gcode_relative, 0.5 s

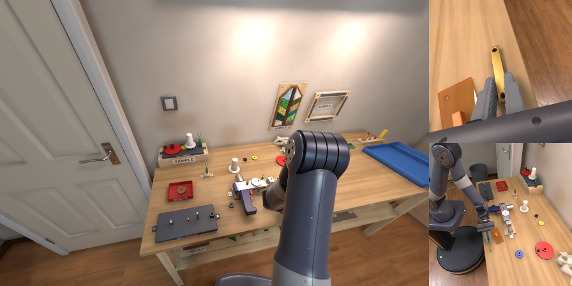R 445 -180 838, 27 -74 -62, -94 -33 -1, 13. Base. Camera 28 166 1501, 80 12 -59, 14 -99 0

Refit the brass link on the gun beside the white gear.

G91 G1 X5.7 Y10.6 Z75.5 A0.0 B0.0 C0.0 S0.0
